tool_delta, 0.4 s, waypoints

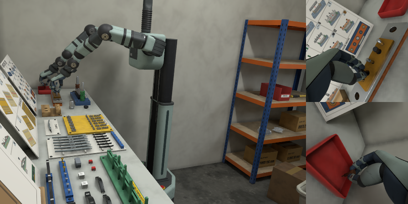R -725 415 1797, -15 94 31, -94 -4 -33, 5, tips 13 30 104, 20 48 105, 6 47 105, -8 36 47. L -559 397 1558, 0 100 -3, 99 1 12, 5, tips 13 -29 104, 20 -45 105, 6 -49 105, -8 -36 47. Base. Camera 470, 2 26 97, 100 -8 0

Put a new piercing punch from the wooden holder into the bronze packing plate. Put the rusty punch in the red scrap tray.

R500500500500500500495t501509497i499494498m500497499r500500500 L500500511500500500495t500493498i499502499m500505498r500500500 B500500500
